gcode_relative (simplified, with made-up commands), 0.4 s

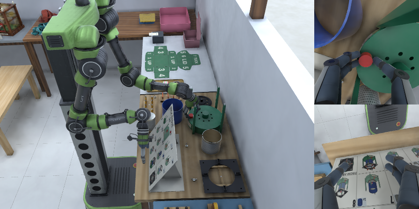R 270 -290 139, 0 0 -100, 9 100 0, 87, tips 0 -53 146, 12 52 147, -12 52 147. L 570 61 86, 0 0 -100, 96 29 0, 29, tips 0 23 145, 12 -23 147, -12 -23 147. Base. Camera 355 -1271 1327, 0 76 -65, 100 -3 -4

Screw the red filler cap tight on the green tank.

T1 G91 G1 X0.0 Y0.0 Z0.0 A0.0 B0.0 C0.0 S88.1
T2 G91 G1 X-1.1 Y1.1 Z-0.7 A0.1 B0.1 C38.9 S26.5
T2 M100 (thumb) 0.0 -2.7 0.1
T2 M100 (index) 0.0 3.9 0.1
T2 M100 (middle) 0.0 3.5 0.1
